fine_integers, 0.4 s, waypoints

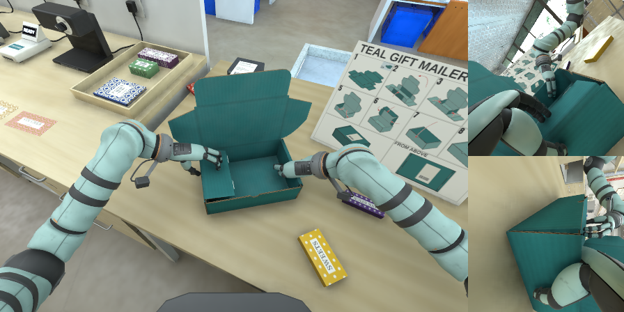R 494 -147 27, 63 6 -78, -11 99 -1, 5, tips 11 30 104, 17 46 104, 3 48 104. L 458 70 77, 7 -34 -94, -18 92 -34, 44, tips 13 -12 105, 18 -67 105, 3 -69 105. Base. Head 0 45. Camera 144 1 547, 60 0 -80, 0 -100 0
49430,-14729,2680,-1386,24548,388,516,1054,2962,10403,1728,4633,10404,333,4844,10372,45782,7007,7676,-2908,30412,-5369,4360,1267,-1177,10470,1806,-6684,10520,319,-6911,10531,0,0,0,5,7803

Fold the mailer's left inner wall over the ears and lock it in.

49571,-14783,2325,-1451,24402,505,12,1169,4403,9893,1692,3939,10092,338,4725,10327,45828,7035,6351,-2800,30124,-3462,4287,1289,-1340,10437,1731,-6668,10531,344,-6920,10531,41,-7,3,8,7799
